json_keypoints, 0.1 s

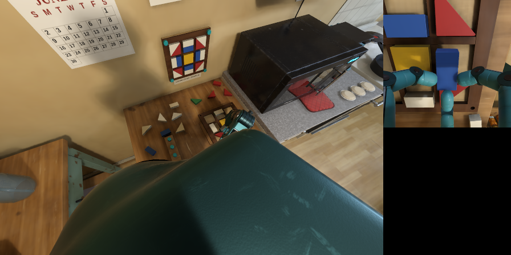R 159 -442 52, 1 0 -100, -61 79 0, 25, tips 0 -25 137, 21 12 137, -12 7 133. Base. Head -46 62. Camera 74 -46 742, 32 -33 -89, -72 -69 0
{"arm": {"points": [158.4, -442.8, 172.3, 172.8, -460.5, 52.3, 145.2, -424.3, 52.3], "thumb": [0.0, -24.6, 137.2], "index": [21.1, 12.2, 137.2], "middle": [-12.3, 7.1, 132.8]}, "base": [0.0, 0.0, 0.000], "head": [-0.805, 1.089]}

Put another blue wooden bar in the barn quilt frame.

{"arm": {"points": [159.5, -442.4, 172.6, 169.1, -454.3, 52.6, 150.5, -430.2, 52.6], "thumb": [0.0, -16.6, 133.1], "index": [11.1, 5.2, 131.2], "middle": [-10.3, 6.1, 131.8]}}
